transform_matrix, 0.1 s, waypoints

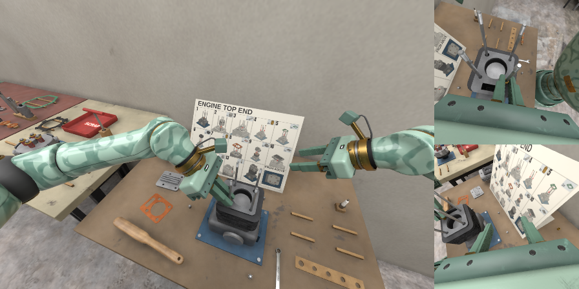R 493 -231 237, 50 57 -65, 76 -65 2, 60. L 394 -27 200, -23 -63 -74, -94 34 0, 9. Base. Head 0 41. Camera 181 0 568, 75 0 -66, 0 -100 0
right matrix: 0.405 0.763 0.504 0.493 0.505 -0.646 0.572 -0.231 0.763 0.023 -0.647 0.237; gripper: 0.060
left matrix: -0.251 -0.941 -0.227 0.394 -0.701 0.338 -0.628 -0.027 0.668 0.002 -0.744 0.200; gripper: 0.009
base: 0.000 0.000 0.000
head: 0.001 0.722

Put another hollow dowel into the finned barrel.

right matrix: 0.403 0.765 0.503 0.494 0.504 -0.644 0.575 -0.231 0.764 0.022 -0.645 0.237
left matrix: -0.252 -0.941 -0.227 0.395 -0.702 0.339 -0.626 -0.026 0.666 0.002 -0.746 0.197; gripper: 0.000
head: -0.004 0.722
